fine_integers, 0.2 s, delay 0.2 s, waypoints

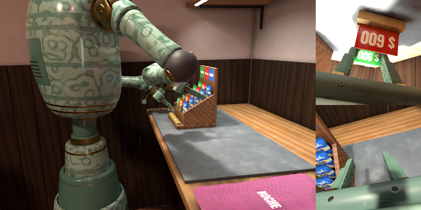R 367 -328 987, 77 -45 -44, -51 -86 -1, 57. L 548 61 849, 62 -37 -69, 51 86 0, 49. Base. Camera -403 -1008 1179, 61 76 -22, 77 -63 -2
36695,-32823,98710,23676,-6504,14786,5743,54768,6071,84884,6207,22638,-2628,4925,0,0,0

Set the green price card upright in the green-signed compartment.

36679,-32809,98753,23629,-6454,14834,5744,50910,2761,90595,6265,22654,-2611,4622,-39,-6,-10
